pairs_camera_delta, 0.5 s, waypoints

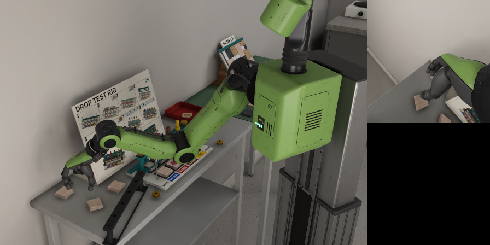R -334 203 1486, 0 89 45, -97 -11 22, 55, tips 15 11 125, 24 82 125, 6 82 125, -10 41 66. Base. Camera 972, 0 -88 -47

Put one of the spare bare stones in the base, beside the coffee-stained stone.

position x=-85 y=+11 z=+110 rotation rx=-1.1 ry=+12.5 rz=+7.0 grip=+1 thumb thumb_x=+0 thumb_y=+0 thumb_z=+0 index index_x=+0 index_y=+0 index_z=+0 middle middle_x=+0 middle_y=+0 middle_z=+0 ring ring_x=+0 ring_y=+0 ring_z=+0 | base forward=+0 left=+0 turn_left=+0.0
